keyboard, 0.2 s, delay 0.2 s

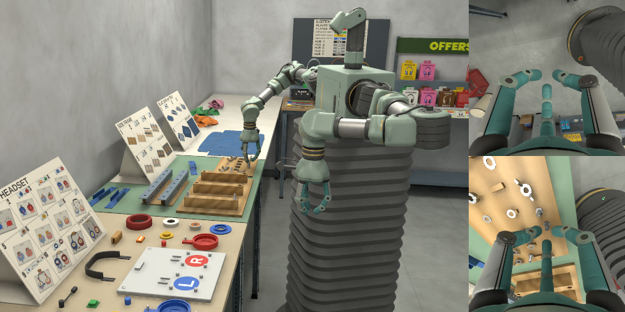R 79 658 2135, 0 100 0, 55 0 -83, 19, tips 0 -18 147, 15 9 146, -15 8 146. L 217 514 1203, 0 100 0, -20 0 98, 21, tips 0 19 146, 16 -9 147, -16 -9 147. Base. Camera 702, 0 29 96, 100 -1 0

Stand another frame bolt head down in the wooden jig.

R> d1 f4 w1 x9 thumb 0 2 0 index -2 -1 0 middle 2 -1 0
